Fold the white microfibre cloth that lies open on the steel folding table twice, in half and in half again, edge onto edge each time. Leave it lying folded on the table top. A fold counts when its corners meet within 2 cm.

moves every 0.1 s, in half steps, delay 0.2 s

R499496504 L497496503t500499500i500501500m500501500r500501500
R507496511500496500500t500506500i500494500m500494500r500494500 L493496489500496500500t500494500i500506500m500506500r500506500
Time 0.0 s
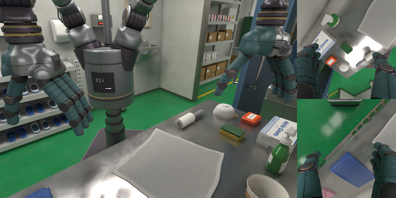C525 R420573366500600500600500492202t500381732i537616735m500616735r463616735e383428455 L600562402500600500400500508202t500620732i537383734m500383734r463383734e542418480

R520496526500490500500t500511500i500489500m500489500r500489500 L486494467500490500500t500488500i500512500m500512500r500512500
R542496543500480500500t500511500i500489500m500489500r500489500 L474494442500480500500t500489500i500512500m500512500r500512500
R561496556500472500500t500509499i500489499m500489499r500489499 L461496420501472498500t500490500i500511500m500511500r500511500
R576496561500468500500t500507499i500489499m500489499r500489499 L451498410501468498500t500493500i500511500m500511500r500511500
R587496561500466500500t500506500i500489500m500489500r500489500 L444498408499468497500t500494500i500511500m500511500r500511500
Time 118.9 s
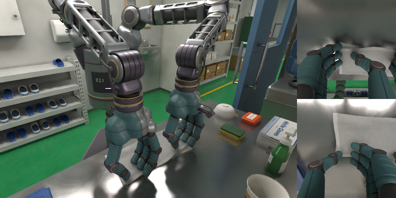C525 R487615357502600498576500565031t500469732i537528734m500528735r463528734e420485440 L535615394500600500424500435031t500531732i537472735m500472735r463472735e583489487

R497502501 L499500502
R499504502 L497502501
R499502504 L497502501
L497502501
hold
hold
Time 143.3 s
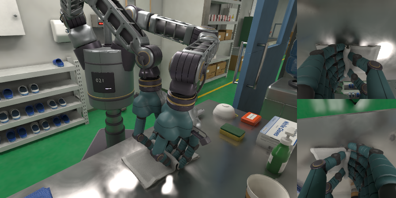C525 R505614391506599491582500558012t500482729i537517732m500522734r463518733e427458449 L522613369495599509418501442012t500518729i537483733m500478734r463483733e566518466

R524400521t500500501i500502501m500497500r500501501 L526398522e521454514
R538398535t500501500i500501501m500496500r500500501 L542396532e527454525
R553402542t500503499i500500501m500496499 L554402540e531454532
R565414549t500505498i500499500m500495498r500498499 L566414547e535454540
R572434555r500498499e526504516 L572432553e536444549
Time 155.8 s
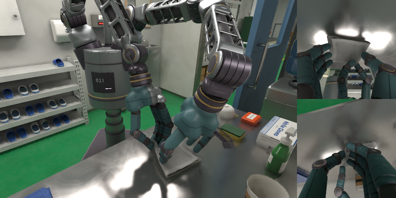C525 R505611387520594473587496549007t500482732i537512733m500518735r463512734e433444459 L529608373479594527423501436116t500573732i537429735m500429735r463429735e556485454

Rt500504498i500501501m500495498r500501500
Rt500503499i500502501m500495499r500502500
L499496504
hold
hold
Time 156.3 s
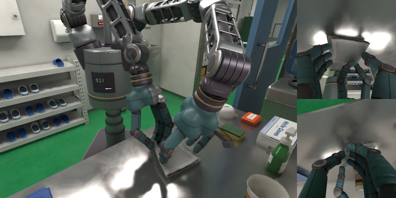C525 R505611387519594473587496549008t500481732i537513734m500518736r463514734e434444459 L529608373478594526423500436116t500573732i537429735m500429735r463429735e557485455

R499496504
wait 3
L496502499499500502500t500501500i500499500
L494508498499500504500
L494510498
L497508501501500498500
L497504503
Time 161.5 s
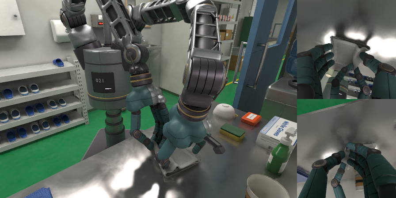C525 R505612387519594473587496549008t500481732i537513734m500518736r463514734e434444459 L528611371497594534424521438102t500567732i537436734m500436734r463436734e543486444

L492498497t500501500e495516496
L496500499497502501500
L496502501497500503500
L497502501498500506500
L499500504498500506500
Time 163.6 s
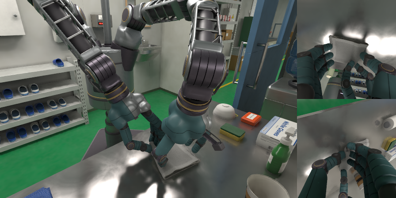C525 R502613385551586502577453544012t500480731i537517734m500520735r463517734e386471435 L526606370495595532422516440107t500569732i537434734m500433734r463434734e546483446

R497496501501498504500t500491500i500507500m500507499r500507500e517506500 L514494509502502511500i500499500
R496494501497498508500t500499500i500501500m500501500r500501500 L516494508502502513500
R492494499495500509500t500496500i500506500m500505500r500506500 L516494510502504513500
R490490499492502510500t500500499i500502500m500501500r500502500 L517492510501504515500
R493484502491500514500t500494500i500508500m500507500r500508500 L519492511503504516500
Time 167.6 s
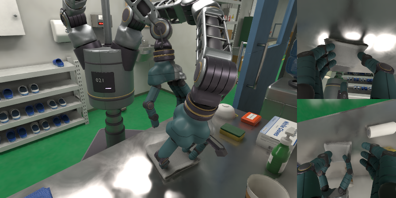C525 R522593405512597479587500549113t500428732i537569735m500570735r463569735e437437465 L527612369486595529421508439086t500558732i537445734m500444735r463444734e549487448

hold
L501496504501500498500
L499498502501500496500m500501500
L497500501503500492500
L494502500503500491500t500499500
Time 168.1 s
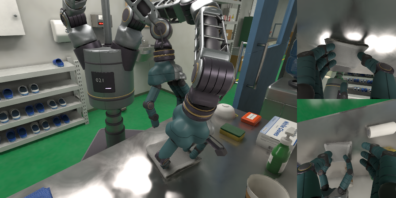C525 R522593405512597479587500549113t500428732i537569735m500570735r463569735e437437465 L528612370489595530422511438085t500558732i537445734m500444735r463444734e547487447

L495500502501502492500
Li500501500r500501500
hold
hold
L501494503496500511500
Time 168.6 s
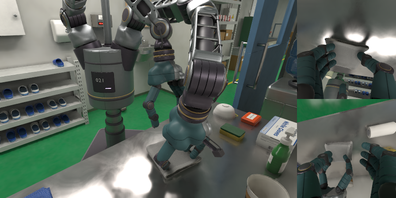C525 R522593405512597479587500549113t500428732i537569735m500570735r463569735e437437465 L527613370494595532423516439084t500557732i537445734m500445735r463445735e545486445

L503490503493502519500t500497500i500503500m500503500r500503500
L508492507495500513500t500492500i500508500m500508500r500508500
R499496504 L502494505t500499500i500501500m500501500r500501500
L499496504t500496500i500502500m500502500r500502500
L501496504501500498500t500493498i500504499m500503499r500503499
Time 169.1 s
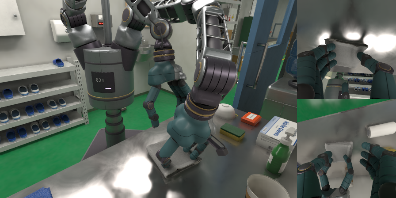C525 R522593405512597479587500549113t500428732i537569735m500570735r463569735e437437465 L528612370487595529421507439079t500555732i537448735m500448735r463448735e550486449

L504498508t500491498m500505499r500505499
L502498505501498498500t500493499e497516497
Lt500496500i500503500m500503500r500503500e496518494
hold
L497496501500502500500t500500501
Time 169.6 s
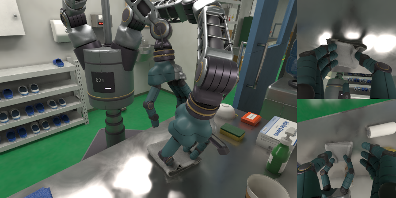C525 R522594405512597479587500549113t500428732i537569735m500570735r463569735e437437465 L529612371487595529422508438065t500546730i537453734m500453734r463453734e550487449

L495498502501502498500
L495500502503500492500
L493500502505500487500t500501500
L496500501
L497498501501500496500
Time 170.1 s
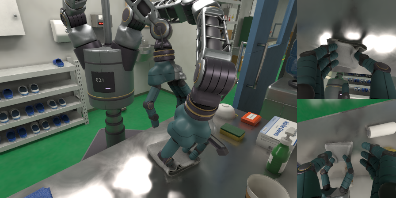C525 R522594405512597479587500549113t500428732i537569735m500570735r463569735e437437465 L529613371490595530422512438063t500546731i537454734m500454734r463454734e547487447

hold
R499496502 L499498504i500501501r500500501
Lt500501501
L497498501501500498500
L497498501503500492500
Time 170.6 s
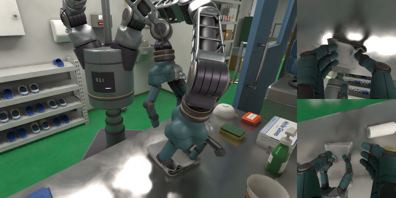C525 R522593405512597479587500549113t500428732i537569735m500570735r463569735e437437465 L528613371493595532422515439064t500546731i537455734m500454734r463454734e546487446

L497500503503500491500
Lt500503500i500498500m500498501r500498500
L500500506t500506500i500495500m500496501r500496500
L504500508t500507500m500495500r500495500
Lt500507501i500496500
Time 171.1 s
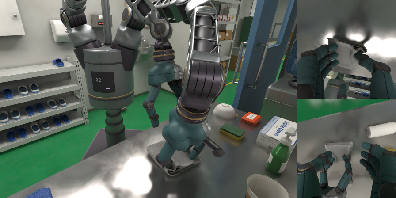C525 R522593405512597479587500549113t500428732i537569735m500570735r463569735e437437465 L528613370497594533423519439064t500547732i537455735m500454734r463454735e544487444

Lt500506501m500498500
Lt500506501
hold
Lt500506501
hold
Lt500506501
hold
L499502504499500502500
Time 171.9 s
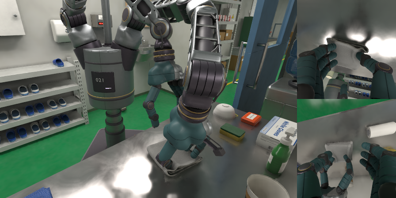C525 R522593405512597479587500549113t500428732i537569735m500570735r463569735e437437465 L529613371497594533423519439075t500553732i537450735m500449735r463450735e544486445

L501504504t500507501i500498500m500498500r500498500
L502502505499502502500
L501502504t500509501i500495500m500497500r500496500
L501502504502502501500r500497500
L501502504t500510501i500494500m500496500r500496500
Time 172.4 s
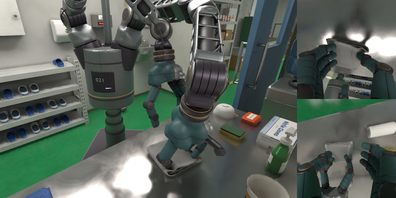C525 R522593405512597479587500549113t500428732i537569735m500570735r463569735e437437465 L529613371495595532422516439079t500555732i537449735m500448735r463448735e546486446

L502502505501502498500t500509500i500494500m500497500
L501502504501502498500
hold
Lt500505500r500501500
Lt500498500i500502500m500502500r500502500
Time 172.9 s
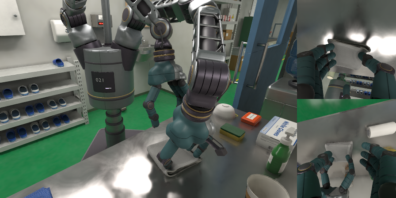C525 R522593405512597479587500549113t500428732i537569735m500570735r463569735e437437465 L530613372495595532421516441089t500561732i537442735m500444735r463444735e546486446

Lt500494500i500504500m500503500r500503500
L499500504499500502500t500492500i500505500m500504500r500504500
L502494505497500508500
L504486506496500511500i500504500m500503500r500503500
L502478505497500508500i500504500m500503500r500503500e516512510
L504476506499502508500t500499500i500502500m500501500r500501500e509516503
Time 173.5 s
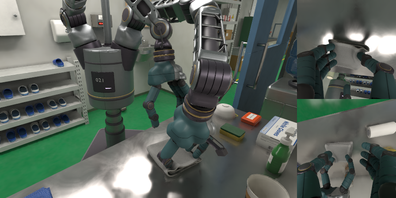C525 R522593405512597479587500549113t500428732i537569735m500570735r463569735e437437465 L530613372492595531421513441079t500555731i537445735m500448735r463448735e548486448

L512478508504504514500t500506501i500495500m500494500r500494500
R497496501 L526480511506504519500t500514501i500487500m500486500r500486500
L528482512505506523500t500516500i500485500m500484500r500483500
L528482512505506523500m500488500
L528482512507506522500
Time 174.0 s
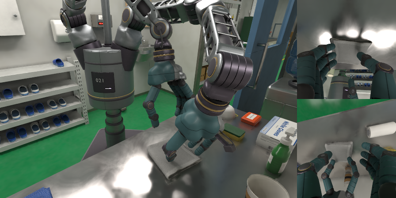C525 R522593405512597479587500549113t500428732i537569735m500570735r463569735e437437466 L534608373482593532418503443086t500558732i537443735m500444735r463444735e553488451

R497496503 L525484513508506520500t500503500
L525484513506506519500
L521486512505506515500
L510490508504502508500
hold
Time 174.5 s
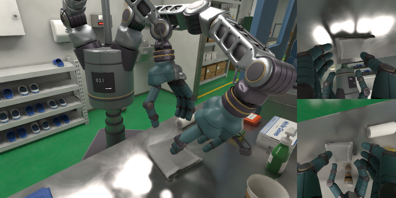C525 R522594405512597479587500549113t500428732i537569735m500570735r463569735e437437466 L541604376465586537416488448109t500570732i537433735m500433735r463432735e552498450

L494496504
hold
L493496502499500496500t500495500i500505500m500505500r500505500
L488496498498498493500t500489500i500511500m500511500r500511500
L480498495500494489500t500488500i500512500m500512500r500512500
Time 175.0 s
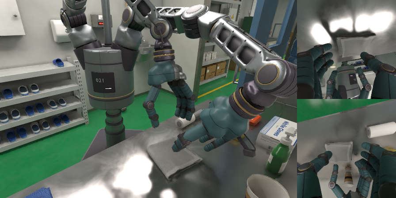C525 R522593405512597479587500549113t500428732i537569735m500570735r463569735e437437465 L542603376462584539416486448109t500570732i537433735m500432735r463432735e550500448

L477498494498492487500t500488500i500512500m500512500r500512500
L475498493496492486500t500488500i500512500m500512500r500512500
L474498491496492486500t500488500i500512500m500512500r500512500
L472498488497492484500t500498500i500501500m500501500r500501500e492496493
L471500487497490484500t500495499i500503499m500503499r500503499e489494490
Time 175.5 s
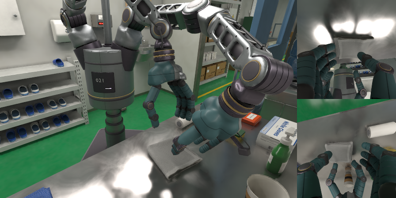C525 R522594405512597479587500549113t500428732i537569735m500570735r463569735e437437465 L537604374470588536418495443077t500554732i537450735m500449735r463449735e551493449

L472504490497490484500t500496500i500503500m500503500r500503500e485488488
L472504490497490484500t500497500i500503500m500503500r500503500e482492485
L472502490497492484500t500496500i500503500m500503500r500503500
L474504491496492486500t500499500i500501500m500501500r500501500
L477502492498494489500t500497500i500502500m500502500r500502500
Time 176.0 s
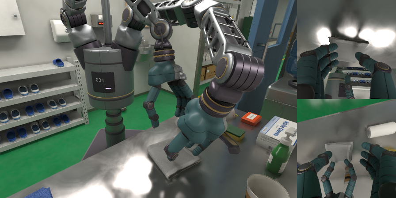C525 R522594405512597479587500549113t500428732i537569735m500570735r463569735e437437465 L530606370481592533424507436065t500548732i537455735m500455735r463454735e548489447

L481502493500494489500t500499500i500501500m500501500
L484502497499496491500
L488502498498498495500
L494504500499498497500
L497508501
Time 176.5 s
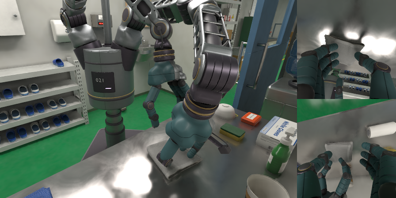C525 R522594405512597479587500549113t500428732i537569735m500570735r463569735e437437465 L526608367489594532428514432062t500546732i537456735m500456735r463456735e544487445

L497510503
L497508503498500499500
L499506504
L499504504
L499504502
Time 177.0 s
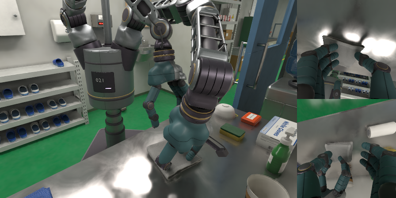C525 R522594405512597479587500549113t500428732i537569735m500570735r463569735e437437465 L525612367490595531429515431062t500546732i537456735m500456735r463456735e543488444

L497500501
hold
Lt500501500
hold
Lt500499500i500501500m500501500r500501500
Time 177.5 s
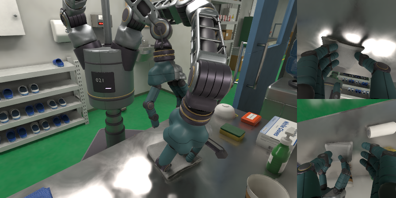C525 R522594405512597479587500549113t500428732i537569735m500570735r463569735e437437465 L525613367490595531429515431062t500546732i537456735m500456735r463456735e543488444

L501498504500498500500t500496500i500502500m500502500r500502500
L501498504501496498500t500496499
L503498503501496498500t500496499i500503499m500502499r500502499
L501496503501496498500m500502500r500502500
L501496504501496496500t500499500i500502500
L501496504
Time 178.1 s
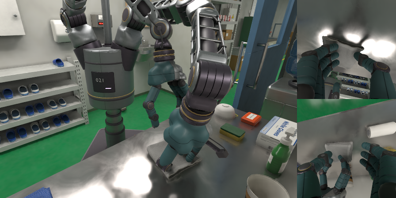C525 R522594405512597479587500549113t500428732i537569735m500570735r463569735e437437465 L526613367490595531431515430057t500543731i537458734m500458734r463458734e543488444

Lt500500501i500500501
hold
hold
hold
L499498504500498500500t500499500i500501500m500501500r500501500
Lt500497500i500502500m500502500r500502500
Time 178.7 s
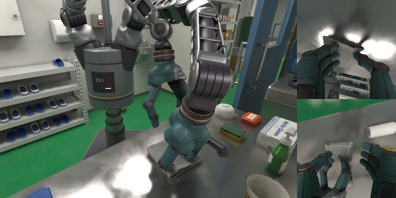C525 R522594405512597479587500549113t500428732i537569735m500570735r463569735e437437465 L526613367491595531432517428055t500542732i537459735m500459734r463459734e543488444

L501498504501498498500t500496499i500503499
L501496504501496498500m500502499r500502499
Lt500497500i500503500m500502500r500502500
Lt500498500
Li500501500
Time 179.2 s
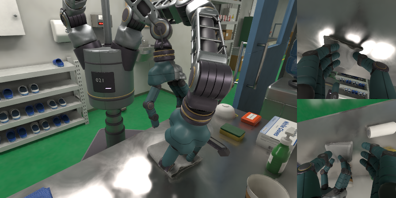C525 R522594405512597479587500549113t500428732i537569735m500570735r463569735e437437465 L527613367491595531434518427049t500539731i537462734m500462734r463462734e543488444

Li500501500m500501500r500502500
Lm500501500r500501500
hold
Lt500501500
L499498502500502500500
L499498502500504500500t500503500i500498500m500498500r500498500
L499496504500504500500t500504501i500497500m500497500r500497500
L499496504500504500500t500505501r500496500
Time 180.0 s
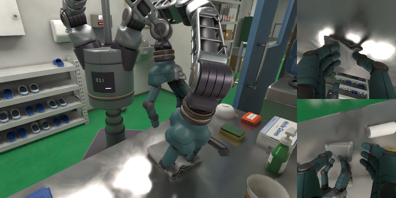C525 R522594405512597479587500549113t500428732i537569735m500570735r463569735e437437465 L527613367491595531434518427047t500538731i537463734m500463734r463464734e543488444

L499498504500504500500t500507501i500495500m500496500r500496500e498520499
L499498504500504500500e495518496
L499498504500504500500t500508500i500494500m500496500r500496500e493514495
hold
L499498504499502502500t500509500i500494500m500496500r500496500
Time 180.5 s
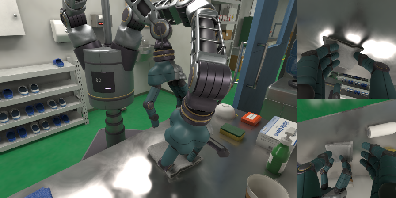C525 R522594405512597479587500549113t500428732i537569735m500570735r463569735e437437465 L527613368492594532431517430056t500543732i537458734m500459734r463459734e543489444

L501498504499504502500t500508501i500494501r500497500
L502496505t500509501i500493501m500496500r500496500
L502496505500502500500t500509501i500492501m500496500r500496500
L502498505499502502500
L501498504501502503500t500508500i500494500m500496500r500496500
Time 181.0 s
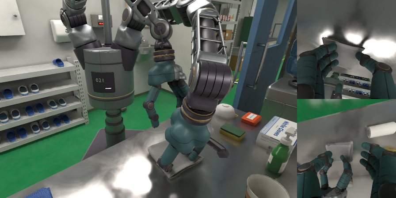C525 R522594405512597479587500549113t500428732i537569735m500570735r463569735e437437465 L528613368492595531429516432070t500552732i537451735m500453734r463453734e544489445

L502498505501502503500i500495500
L502498505t500504500
L501496504500502500500t500503500i500498500m500501500r500501500
L499496504t500496500i500502500m500502500r500502500
Lt500494500i500504500m500503500r500503500
